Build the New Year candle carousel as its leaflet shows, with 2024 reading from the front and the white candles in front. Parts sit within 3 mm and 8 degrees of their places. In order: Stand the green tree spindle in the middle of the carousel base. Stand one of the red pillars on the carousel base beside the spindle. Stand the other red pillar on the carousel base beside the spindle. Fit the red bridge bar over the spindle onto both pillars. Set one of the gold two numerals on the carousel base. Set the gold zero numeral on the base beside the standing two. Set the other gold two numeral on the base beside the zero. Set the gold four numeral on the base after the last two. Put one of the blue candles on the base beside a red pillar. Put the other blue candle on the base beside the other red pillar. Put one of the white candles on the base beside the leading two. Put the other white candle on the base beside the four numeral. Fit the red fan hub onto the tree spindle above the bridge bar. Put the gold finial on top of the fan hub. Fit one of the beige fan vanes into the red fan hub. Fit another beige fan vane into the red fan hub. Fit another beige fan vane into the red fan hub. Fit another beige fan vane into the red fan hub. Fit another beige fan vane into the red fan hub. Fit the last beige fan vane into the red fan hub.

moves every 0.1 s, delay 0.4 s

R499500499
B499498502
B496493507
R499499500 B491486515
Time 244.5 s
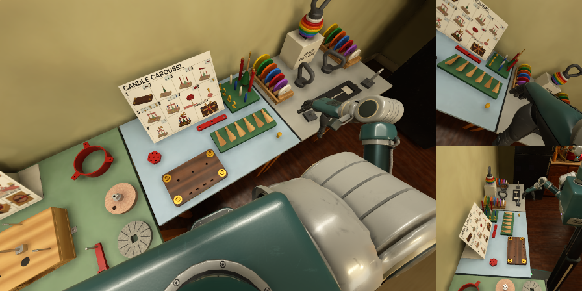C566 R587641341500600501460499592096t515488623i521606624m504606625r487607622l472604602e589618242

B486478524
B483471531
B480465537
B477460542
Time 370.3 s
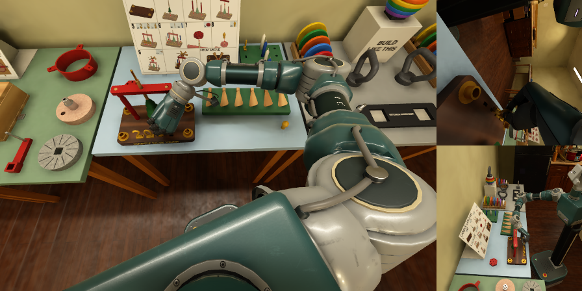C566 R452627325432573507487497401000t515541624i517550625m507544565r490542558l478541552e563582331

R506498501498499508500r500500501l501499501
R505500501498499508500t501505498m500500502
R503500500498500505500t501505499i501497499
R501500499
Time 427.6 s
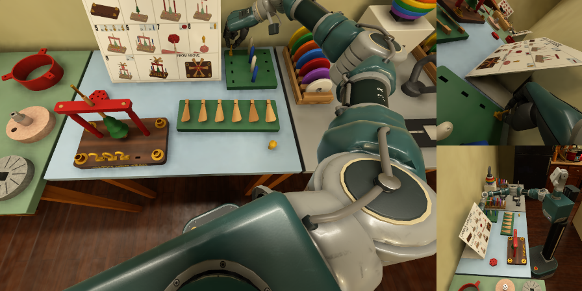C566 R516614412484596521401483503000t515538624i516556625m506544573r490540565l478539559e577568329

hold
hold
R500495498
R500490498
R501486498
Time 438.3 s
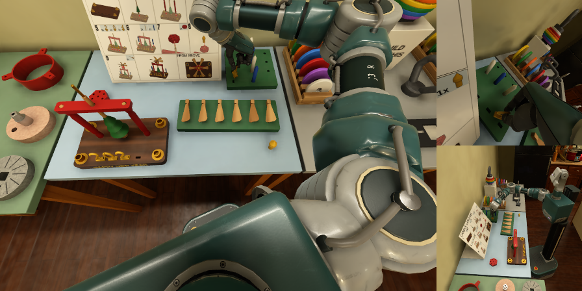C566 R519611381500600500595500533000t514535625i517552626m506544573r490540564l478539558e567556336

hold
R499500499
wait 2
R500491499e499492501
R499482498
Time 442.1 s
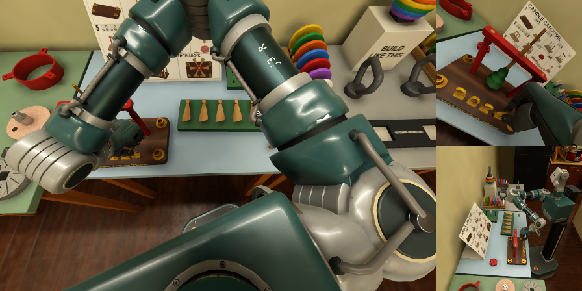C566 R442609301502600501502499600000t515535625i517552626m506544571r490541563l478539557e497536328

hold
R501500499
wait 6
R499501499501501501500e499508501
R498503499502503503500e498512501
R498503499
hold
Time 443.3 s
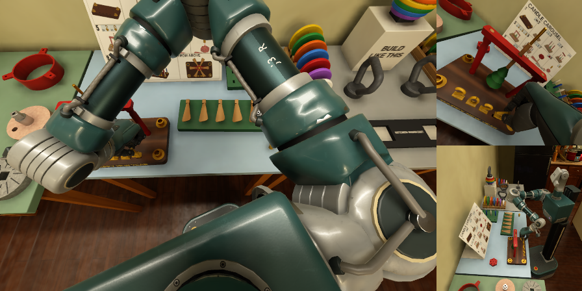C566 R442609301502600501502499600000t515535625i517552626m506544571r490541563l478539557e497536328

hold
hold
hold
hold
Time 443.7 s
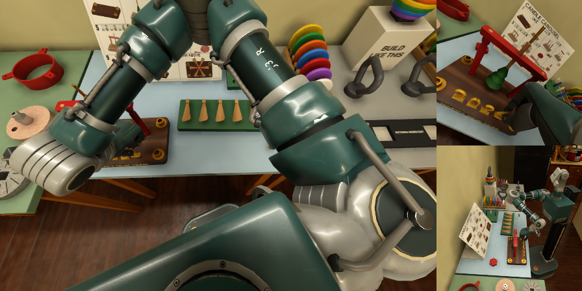C566 R441609301499600502504498600000t515535625i517552626m506544571r490541563l478539557e496538329

hold
hold
R500501499e501507502
R500503499e501513503
R500504499e501515503
R500504499e501512502
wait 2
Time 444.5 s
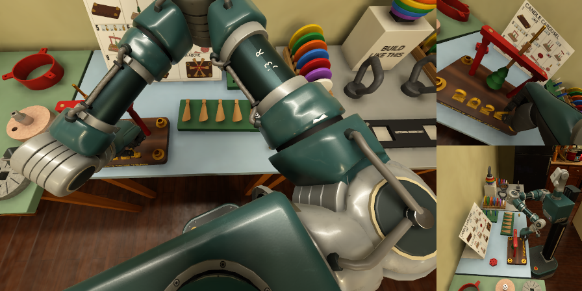C566 R441610301499600502504498600000t515535625i517552626m506544571r490541563l478539557e497541329

hold
hold
hold
R500502499e501506501
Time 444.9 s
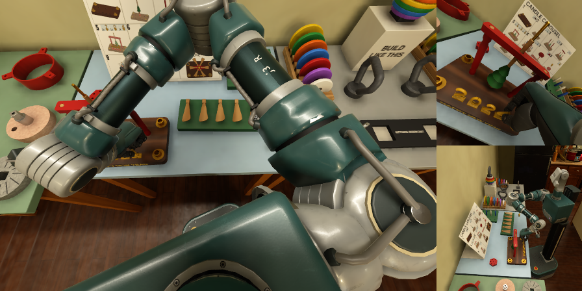C566 R441611301499600502504498600000t515535625i517552626m506544571r490541563l478539557e497544330

R499504499e501512502
R499505499e502515503
R500504499e502513502
hold
R500501499
hold
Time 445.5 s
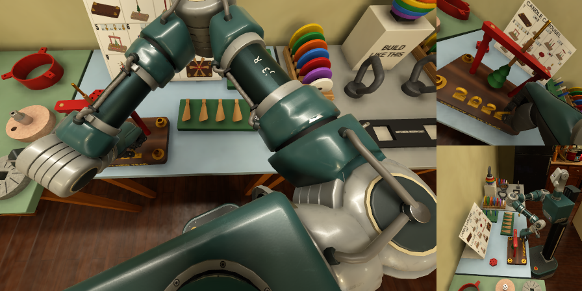C566 R441612301499600502504498600000t515535625i517552626m506544571r490541563l478539557e497548330

hold
Rt501504499i500501500m500500499l500500499
Rt500501499m500500499
Rt500499500m500500501l500500501
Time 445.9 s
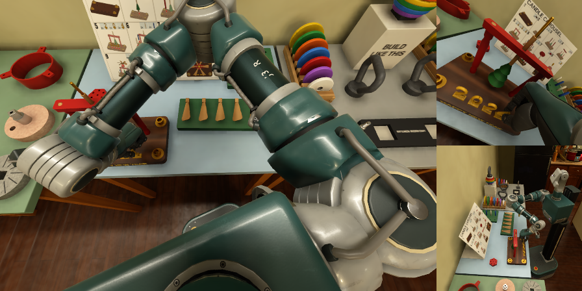C566 R441612301499600502504498600000t515535625i517552626m506544571r490541563l478539557e497548330

Rt500499500i500502501m500500501l500500501
Rt500499500i499503501
Rt500498500i499505501
Rt501495500i499508501r500500501
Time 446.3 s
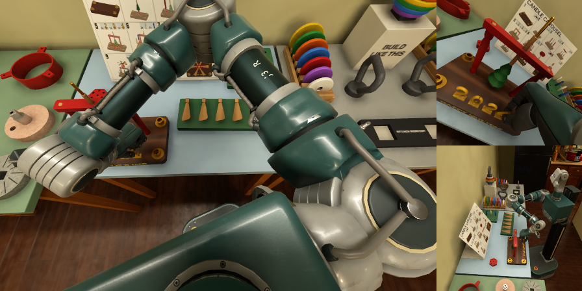C566 R441612301499600502504498600000t515534625i517551625m506544570r490541563l478539557e497548330

Rt501496500i499509500m500500502r500500502l501500501
Rt500500499i499510500
Rt500503500i500505499m500500502l501500501
Ri500502499r500499501l500500501
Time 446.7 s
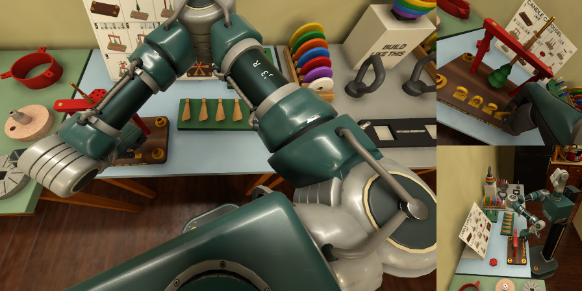C566 R441612301499600502504498600002t515532625i516553626m506544571r490541563l478539558e497548330

Rt500502500
Rm500500501
Rr500500501
hold
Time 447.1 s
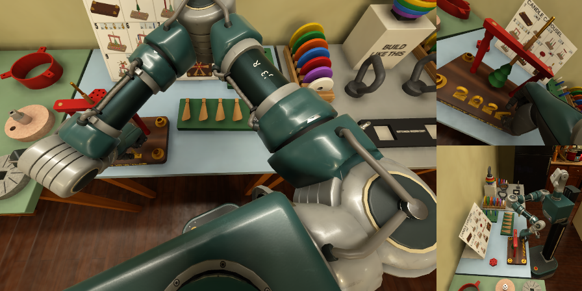C566 R441612301499600502504498600007t515531625i516562626m506544573r490541565l479539559e497548330

hold
R500492499
R500481499t500497500i500502500
R500467499t500495500i499504500e503464497
R502456500e507439492
R510449502500502499500e516428489
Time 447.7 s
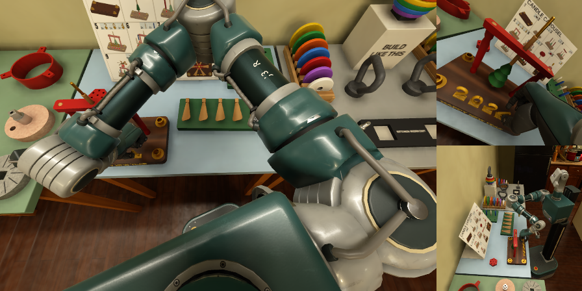C566 R441610301499600502504498600005t515532625i516562625m506544575r490540566l479539559e497548330

R521449506500504498500e528429487
R536459514500507498500e541437489
R548471520500508497500e551460498
R555485524499510496500e555478505
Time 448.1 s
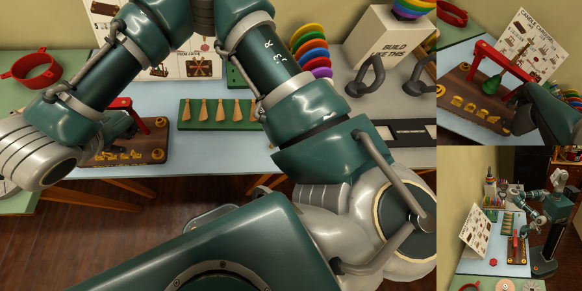C566 R444592302500600502506498600012t515528625i515565625m506544575r490540566l479539559e501527328

R556494527499510496500e555484503
R554499529499510496500e556490503
R552500529499511496500e555493500
R550500531499511496500e555494496
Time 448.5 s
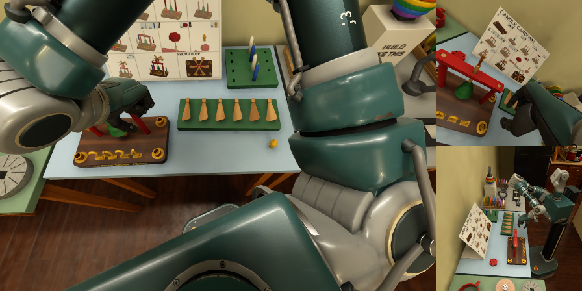C566 R461581309503600502516498599012t515528625i515565625m506544575r490540566l479539559e520508326

R549499533499510497500e555500495
R548499535499510497500
R546499537499510496500
R544499539499511496500
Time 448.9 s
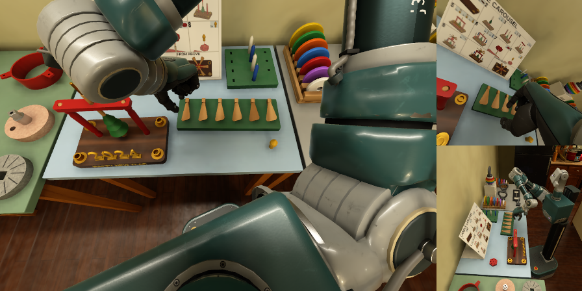C566 R483581321507600499531499595012t515528625i515565625m506544575r490540566l479539559e543504326

R542499541499511497500
R542500543499510497500e538517492
R540501544499510497500e531515492
R538507546499510497500e524521497
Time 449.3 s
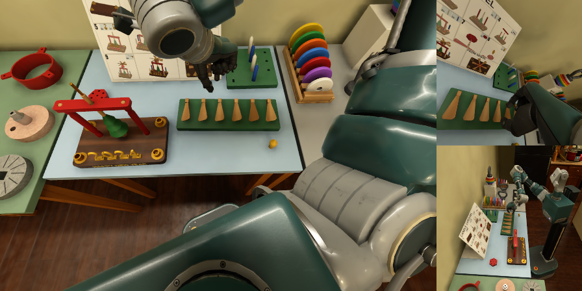C566 R503581337511599495544500590012t515528625i515565625m506544575r490540566l479539559e564510324

R536516548499510497500
R534531549499510497500
R530541546499509497500
R522537536500507498500
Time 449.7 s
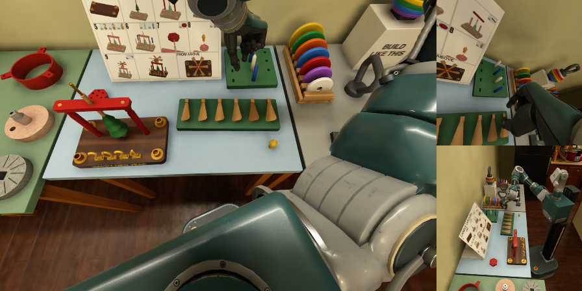C566 R522583358513599489558501581012t515528625i515565625m506544575r490540566l479539559e578517322

R513526523501504499500
R505512510
R501504502
hold
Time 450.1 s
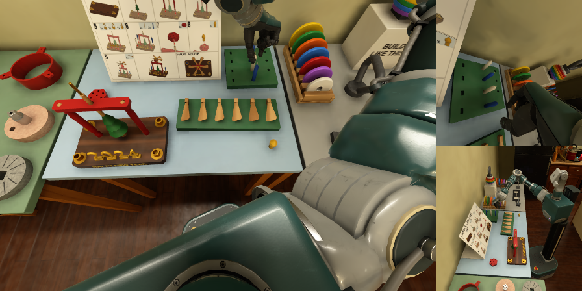C566 R533597373515598485567501574012t515528625i515565625m506544575r490540566l479539559e579526324

hold
hold
hold
hold
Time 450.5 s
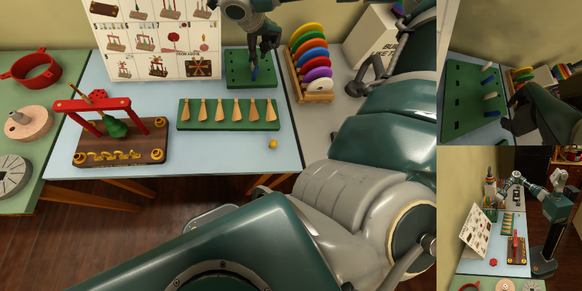C566 R535600377515598486568500573012t515528625i515565625m506544575r490540566l479539559e579528325

R498498499
hold
hold
hold
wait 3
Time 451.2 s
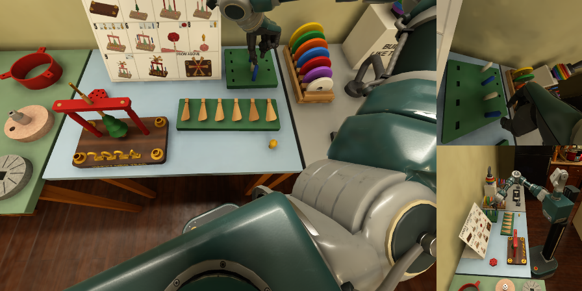C566 R534600377515598486568500573012t515528625i515565625m506544575r490540566l479539559e579528326

hold
R498504498500501500500
R498510499
R498518499499500499500e498514506
R499522499t500504500i500497500e500520506
R500520498500500500500t500504499m500499499r500500499
R499513498t500504499m500499498r500500498l500500499
R499506498t500501500m499500500r499500500l501500500
Rt500502500i500498499m500500499r500500499l500500499
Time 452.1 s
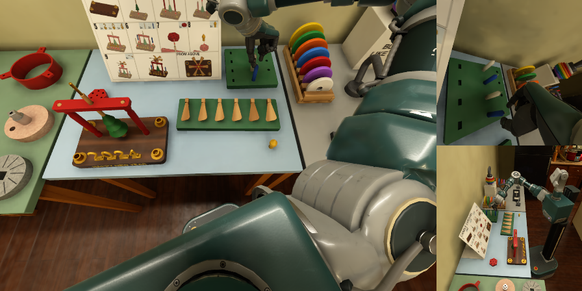C566 R534606377516598485568500573011t515528625i515565625m506544575r490540566l479539559e578533328

Rt500500501i500498500m500500501r500500501l500500501
Rt500501500i500497500l501500500
Rt500501500m500500499r500500499l500500499
Rt500505500i501497500m500500501r500500501l500500501
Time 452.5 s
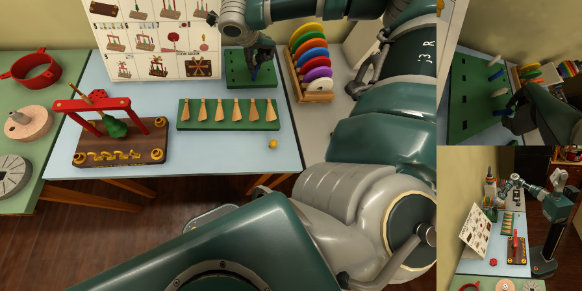C566 R534610377516598485568500573006t515532624i515562625m506543574r490540565l479539559e578535328

Rt500501500i500499500m500500501r500500501l500500501
Rt500502499i500497499m500500499r500500499l501500500
Rl500500498
Rt500504499i501496499m500500497r500500497
Rl500501498
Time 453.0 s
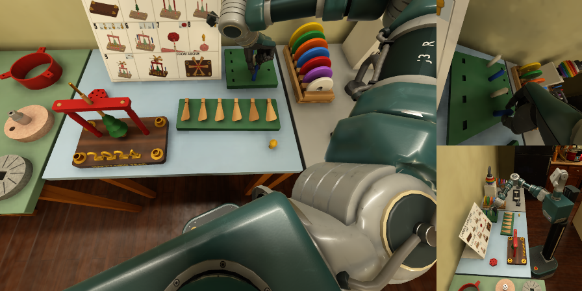C566 R534610377516598485568500573003t515533625i516560626m506543574r490540566l479539559e578535328

Rm500500498
R499498499r500501499
R499491499
R498482499
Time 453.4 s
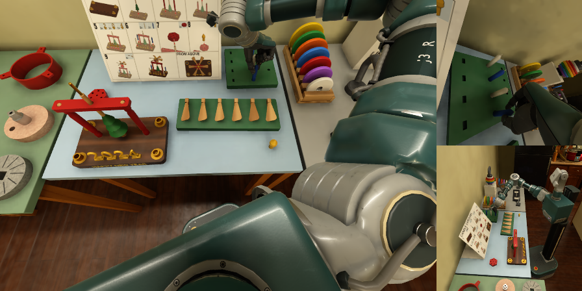C566 R534610377516598485568500573003t515533624i516559625m506543572r490540563l478539558e578535328

R493468498500499500500
R485456498500497500500
R468448497500494500500e484476501
R454448495500491500500e471472505
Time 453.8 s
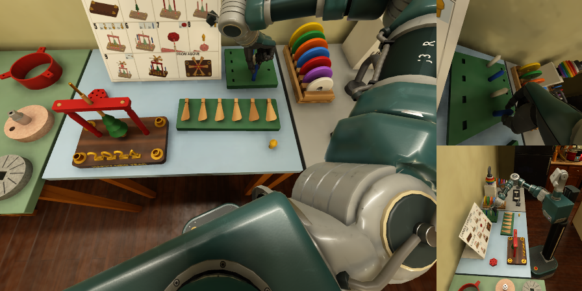C566 R534607377515598486568500573003t515533624i516559625m506544571r490541563l479540557e578534328

R443450493500489499500e463473507
R439456491500488499500e459477507
R438470489500487500500e457482507
R439484488500487500500e457487506
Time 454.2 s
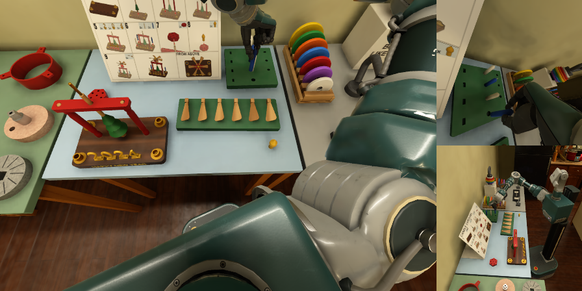C566 R525590376516598486564500577003t515533624i516559625m506544571r490541562l479540557e572525328

R440494486499488500500e456493506
R440499485500488500500e456497505
R441500483500487501500e457499503
R442501481500487501500e457499501
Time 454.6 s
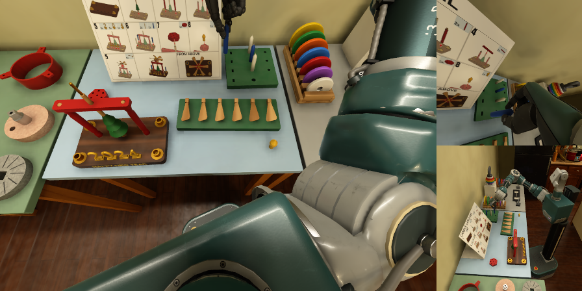C566 R497574372519598490547500588003t515533624i516559625m506544571r490541562l479540557e555517331

R442500480500488501500t502504499i500497499e456500499
R442500479500488500500e455502497
R443500477500487500500e456502494
R444500475500487500500e457502491
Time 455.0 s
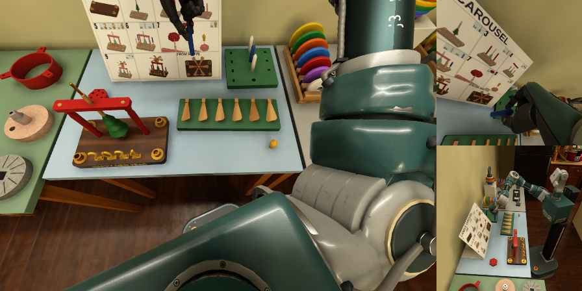C566 R476574367521598493533500594003t515533624i516559625m506544571r490541562l479540557e536515332

R445500474500487501500e457503489
R445500473500488501500e457505487
R446500471500488500500
R446499469500487500500t499504499e458517488
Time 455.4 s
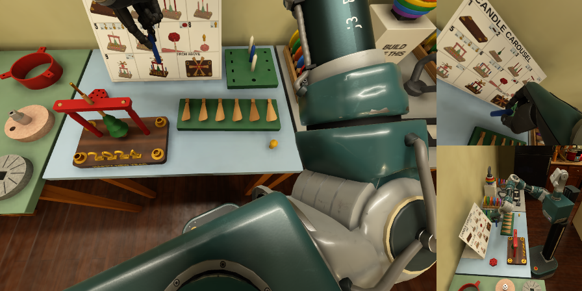C566 R450574358522597497513500599003t516534624i516559625m506544571r490541562l479540557e518515329

R446499468501487501500e459530491
R447501467500487501500e459532488
R449504465500488500500e459524480
R452508465500488500500e461514474
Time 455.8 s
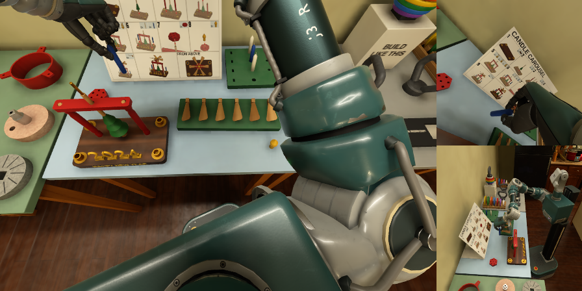C566 R427573347523597501495500600003t516534624i516559625m506544571r490541562l479540557e500519324

R460521469501490501500
R471535477500493501500e478528487
R485545487500496501500e486535497
R495547495e493537503
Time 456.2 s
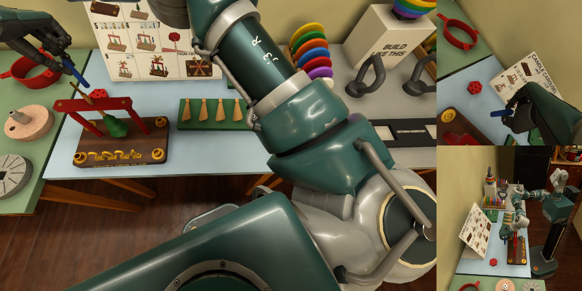C566 R408575335523597504480500598003t515534624i516559625m506544571r490541562l479540557e483529316

R500537498e500531505
R501524498e500522503
R502511499
hold
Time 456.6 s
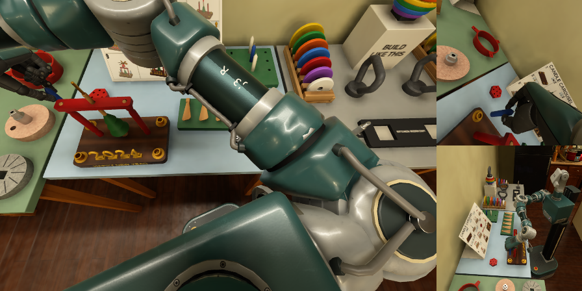C566 R397592328522597507471500596003t515534624i516559625m506544571r490541562l479540557e477541313

hold
hold
hold
hold
